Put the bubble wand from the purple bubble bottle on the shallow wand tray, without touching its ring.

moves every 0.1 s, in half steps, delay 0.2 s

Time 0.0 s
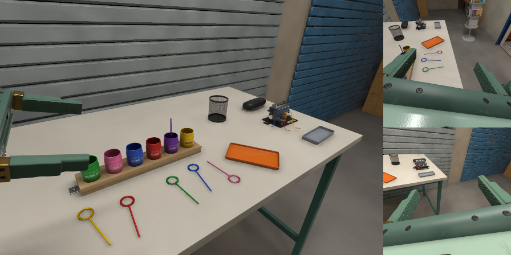C527 R686529293490512599593467513110e654569198 L466539314584525547543522412110e444545222

hold
R500502500 L500504500
R500512500e509502481 L500512500e490500495
R500526500e514508471 L500526500e485506490
R500538500e513520473 L500538500e487520491
R501546502500500500500e508526477 L501546502e490528495
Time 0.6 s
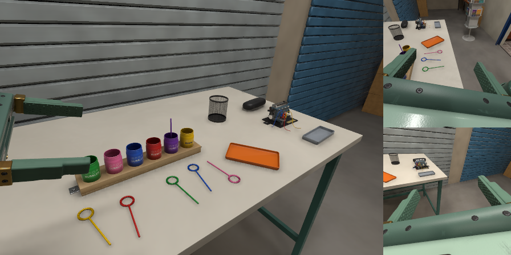C527 R687532293490512599593467513110e656570195 L466542314584526547543522412110e442545221

R499556502e502528477 L501556502e492534494
R498554501e499530482 L500554500e494536495
R500546500500500500500e501532489 L499544498e497536497
R500542500e502532493 L499542498498500501500e498538499
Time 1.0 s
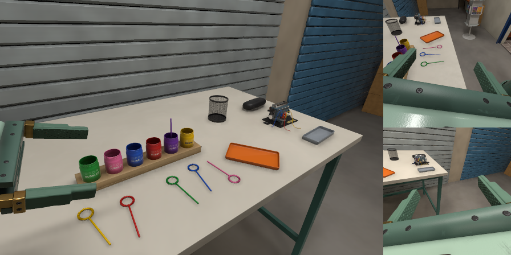C527 R686543293490512599593467513110e656576190 L466553315584526547543522412110e440552220

R500542500e500532494 L500542500e498538501
R500542500e500532494 L500542500e498538501
R500542500e500532494 L500542500e498538499
R500544500e498534494 L500546500e499542498
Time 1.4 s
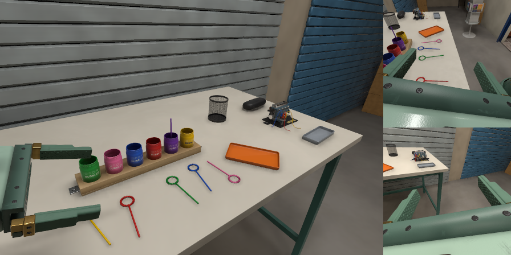C527 R686554293490512599593467513110e656583188 L466563314584526547543522412110e440560220

R500542500e499534496 L500542500e500542500
R500544500e496532495 L500544500e500542500
R500544500e496532495 L500542500e500542500
R499542498e496532495 L499542498e502542499
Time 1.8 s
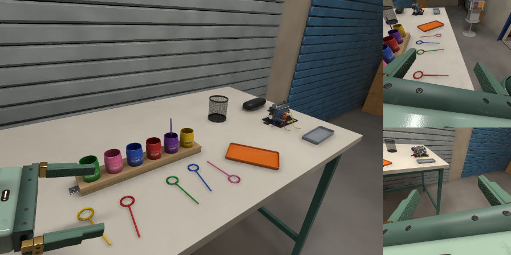C527 R686562293490512599593467513110e656590187 L466572315584526547543522412110e440569220

R499540498e496530495 L499538498e502542499
R499532498e499528496 L501532498502500499500e502540499
R501522498e503520495 L501522498e500532500
Re503508495
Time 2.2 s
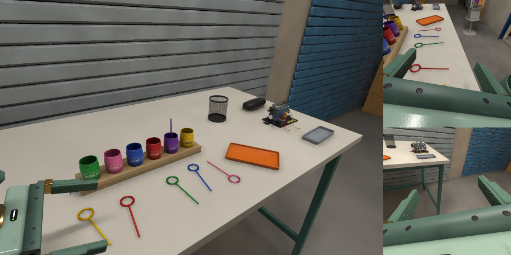C527 R686570293491512599594467513110e655596186 L466580314584526547543522412110e440578219

R499500498502498499500
L499498498
R500502500
hold
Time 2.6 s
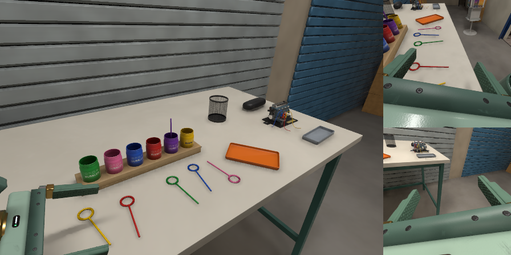C527 R687571292490512599593467513110e655597185 L466581314584526548543522412110e440580219

L501500502500500500485
L508492514
L516482533498498499474
L527470557493494498500
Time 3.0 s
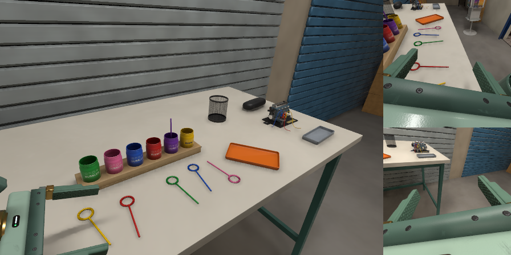C527 R686571293490512599593467513110e655597186 L467580316584526548543522412082e439580220

L534460575491490498485
L540456588490484501500
L539458593487478504485
L538462595485474506500
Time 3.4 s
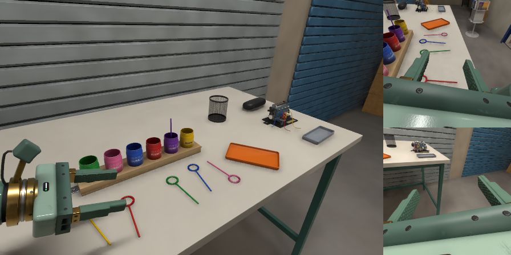C527 R686571293490512599593467513110e655597186 L474572333580529552550516415052e436575232

L538464595485468506500
L532472589485466506500e496458564
L526476582485464506500e507480567
L524480576485464506500
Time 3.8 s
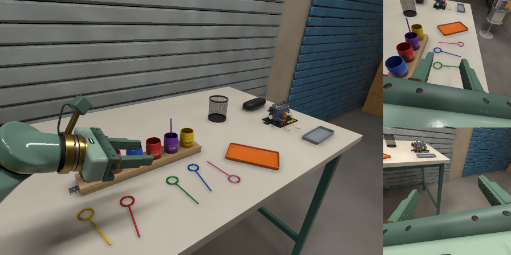C527 R687571293490512599593467513110e655597186 L481565352566540564567509426050e433564246

L521486573485464506500
L520490567485464506500
L517494564485462504500
L514500561485464504500
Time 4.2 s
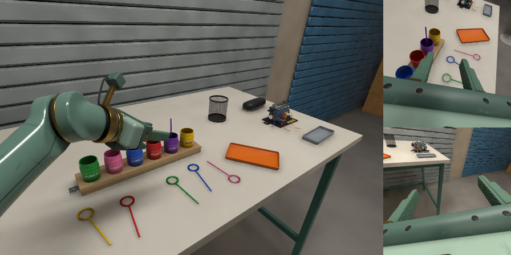C527 R687572293490512599593467513110e655597186 L485563367546550573583505445050e437563262

L512504557485464504500
L511510553485464504500
L508514550484464503500
L506516542486466502500
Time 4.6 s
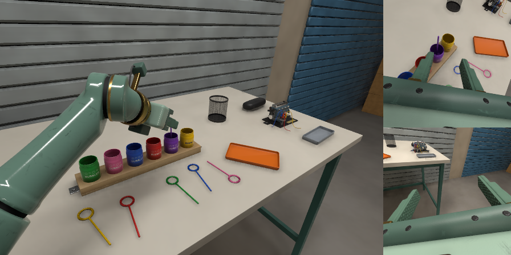C527 R687572293490512599593467513110e655597186 L487564379525559576594502467050e444562276

L503518532488472501500
L502516522490478501500
L502512514492484500500
L500508508
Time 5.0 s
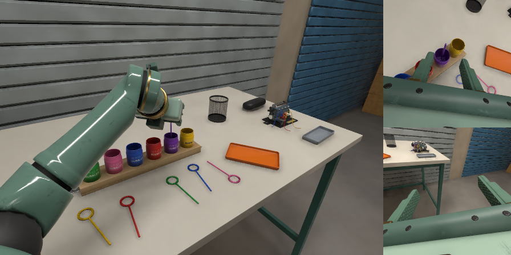C527 R687572293490512599593467513110e655597186 L488568385511566574599500485050e451560285

hold
hold
hold
L501508510500498500490
L500518521500498500480
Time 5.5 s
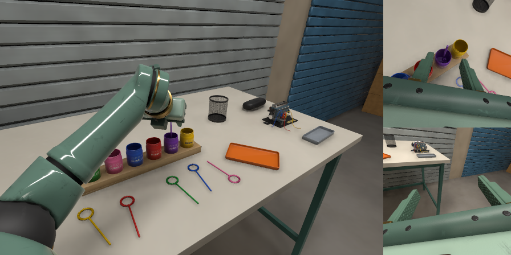C527 R687571293490512599593467513110e655597186 L488569386510567574599500487050e452560286

L502526529
L501528531500500500490
L502524529
L502516520
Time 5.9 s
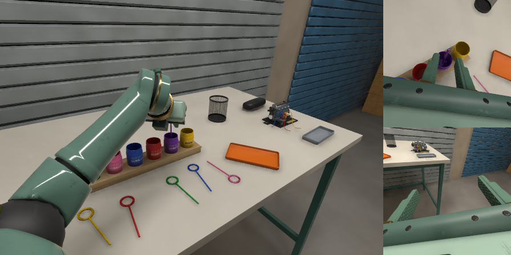C527 R687572293490512599593467513110e655597186 L488573391509567574599500488020e456562289

L503508510
hold
hold
L499498498500500500480
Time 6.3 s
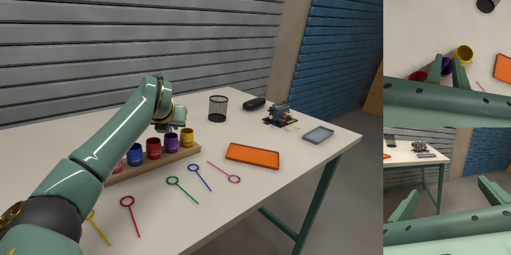C527 R687572293490512599593467513110e655597186 L488576395509567574599500488020e458563291

hold
hold
hold
hold
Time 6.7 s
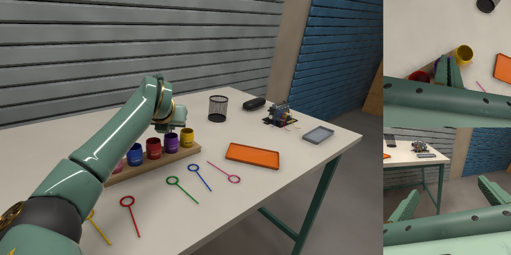C527 R687572293490512599593467513110e655597186 L488576395509567574599500488003e458563291

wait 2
L500480500
L500458500
L499432498
L500416500e498446513
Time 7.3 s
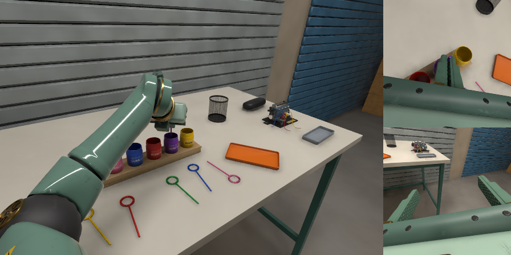C527 R687572293490512599593467513110e655597186 L488572395509567574599500488003e458561291

L500418500e500446513
L499436498
L501464498
hold
